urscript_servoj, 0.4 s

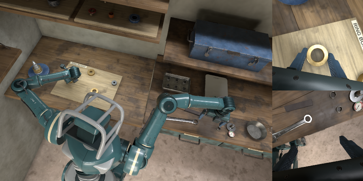R joints 132 3 105 76 46 87 108, 390 -546 1073, 0 0 -100, 0 -100 0, 110. L joints 107 71 -107 120 66 -99 -68, 422 403 912, 21 46 -86, 91 -42 -1, 53. Torso joints 305. Base. Camera -185 -211 2096, 50 11 -86, 34 -94 8
servoj([2.3004, 0.0515, 1.8253, 1.3210, 0.7953, 1.5202, 1.8857]) # right
rq_move(0) # right
servoj([1.8590, 1.2420, -1.8612, 2.0985, 1.1537, -1.7275, -1.1943]) # left
rq_move(132) # left
set_torso([0.305])
set_base([0.000, 0.000, 0.0000])

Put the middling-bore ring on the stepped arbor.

servoj([1.9178, 1.2579, -1.8072, 2.0724, 1.2106, -1.8006, -1.2579]) # left
rq_move(155) # left
